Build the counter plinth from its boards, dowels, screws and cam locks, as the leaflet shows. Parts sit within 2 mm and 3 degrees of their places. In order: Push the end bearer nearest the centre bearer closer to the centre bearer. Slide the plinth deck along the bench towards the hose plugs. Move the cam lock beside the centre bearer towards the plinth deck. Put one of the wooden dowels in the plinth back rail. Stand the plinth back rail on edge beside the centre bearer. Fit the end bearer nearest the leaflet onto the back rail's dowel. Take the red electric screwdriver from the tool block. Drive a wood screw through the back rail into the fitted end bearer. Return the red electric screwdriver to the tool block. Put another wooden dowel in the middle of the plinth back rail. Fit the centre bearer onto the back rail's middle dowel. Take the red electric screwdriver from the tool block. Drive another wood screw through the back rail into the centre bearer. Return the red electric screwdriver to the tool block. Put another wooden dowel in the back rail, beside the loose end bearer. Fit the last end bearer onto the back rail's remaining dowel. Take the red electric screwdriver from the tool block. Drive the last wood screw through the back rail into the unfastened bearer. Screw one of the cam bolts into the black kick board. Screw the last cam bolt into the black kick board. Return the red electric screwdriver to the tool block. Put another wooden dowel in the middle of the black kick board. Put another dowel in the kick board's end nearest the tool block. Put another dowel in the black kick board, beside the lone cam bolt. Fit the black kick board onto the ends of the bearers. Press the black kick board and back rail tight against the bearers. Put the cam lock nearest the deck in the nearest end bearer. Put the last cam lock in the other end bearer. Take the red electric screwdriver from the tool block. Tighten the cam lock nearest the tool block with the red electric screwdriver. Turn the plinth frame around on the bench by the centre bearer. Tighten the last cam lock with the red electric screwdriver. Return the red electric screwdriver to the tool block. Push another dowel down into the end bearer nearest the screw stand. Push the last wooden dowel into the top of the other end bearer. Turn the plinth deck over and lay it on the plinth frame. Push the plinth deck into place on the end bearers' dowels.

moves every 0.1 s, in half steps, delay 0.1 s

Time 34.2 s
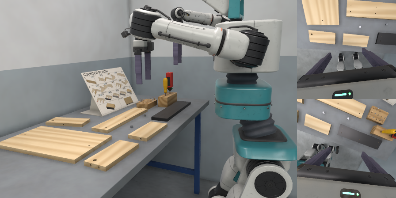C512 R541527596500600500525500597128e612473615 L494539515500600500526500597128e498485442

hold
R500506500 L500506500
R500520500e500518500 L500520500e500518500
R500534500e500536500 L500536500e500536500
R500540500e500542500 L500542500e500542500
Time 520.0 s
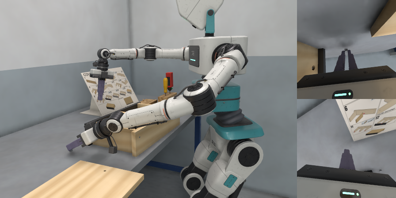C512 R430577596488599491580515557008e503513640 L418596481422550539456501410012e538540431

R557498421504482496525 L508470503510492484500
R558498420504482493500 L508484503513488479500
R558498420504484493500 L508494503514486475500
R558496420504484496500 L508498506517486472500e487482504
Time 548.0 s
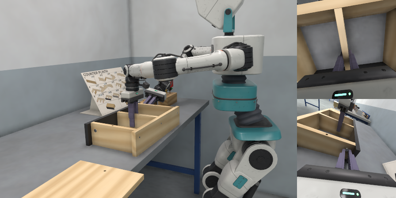C512 R489591587449542425414479547012e571515672 L480596534500600499451499413017e515521469

hold
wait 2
R499502499
R500502500500500500510
R500502500500500500506
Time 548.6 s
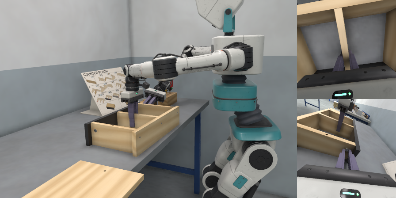C512 R489591587449542425414479547013e570515672 L480596534500600499451499413017e515521468

hold
hold
R500500500
R504500504
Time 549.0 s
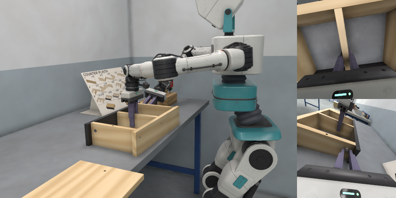C512 R489591587449542425414479547019e570515672 L480596534500600499452499413017e515521468

R506498509
R504500510
R503500506
R501500504
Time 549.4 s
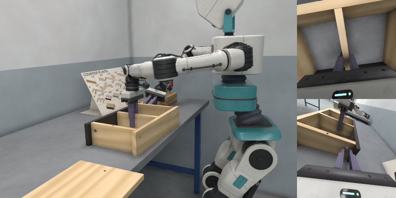C512 R490591589449542425414479547019e571514673 L480596534500600499452499413017e515521468

hold
hold
R500500500500500500482
hold
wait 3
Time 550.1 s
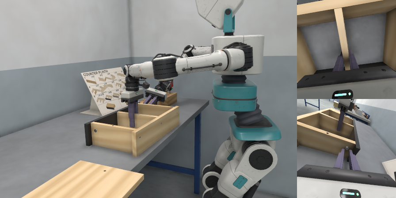C512 R490591589449542425414479547013e572514673 L480596534500600499452499413017e515521468

hold
hold
hold
R499500496
R497500494
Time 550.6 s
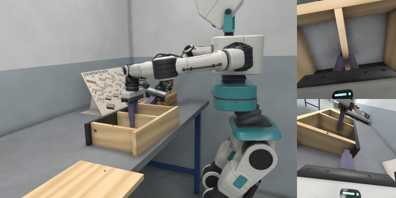C512 R490591589449542425414479547000e572514673 L480596534500600499452499413017e515521468

R496500493 L503500506
R496500493 L504500507
R494500491 L506500509
R494500491 L507500510
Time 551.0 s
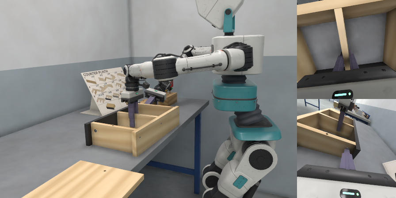C512 R489591587449542425414479547000e571515672 L480596534500600499452499413017e515521469

R496498487 L507500513
R494496483 L508500514
R493496482
R493496479
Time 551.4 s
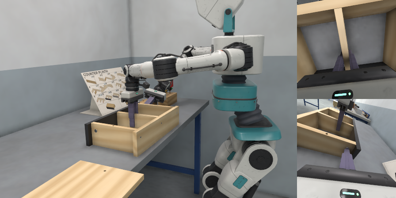C512 R488592587449543426414479547000e570515672 L480596534500600499453499412017e515521468

hold
R494492480
hold
hold
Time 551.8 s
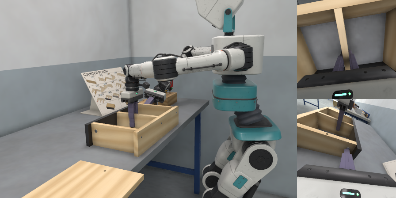C512 R488592587448543426414479547000e570515672 L480596534500600499454499411017e515521468

R496494482
hold
R497496486 L507500513
R500496492 L506500509
R500498497 L501500504
R501498504 L501500501
R506496511 L500500500
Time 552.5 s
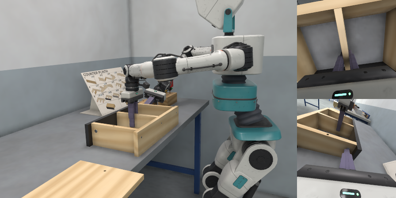C512 R489591587449542425414479547000e570515672 L480596534500600499454499411017e515521468

R510494521
R514492523
R513492521
R507494513
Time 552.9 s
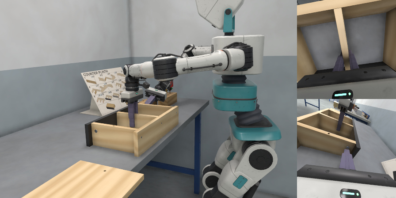C512 R491590591449542425414479547000e573513674 L480596534500600499453499411017e515521468

hold
hold
hold
hold
R499464501 L500500500501506499526
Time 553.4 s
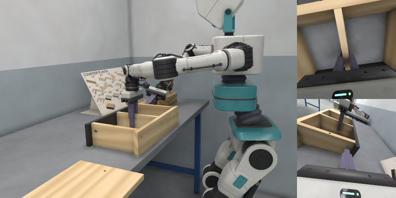C512 R491590592449542425414479547000e574512674 L480596534500600499453499412017e515521468

R499428501 L500494500
R501416501500504500500 L500464500
R500420503503508500540 L501428501
R497426508507518501540 L503414500
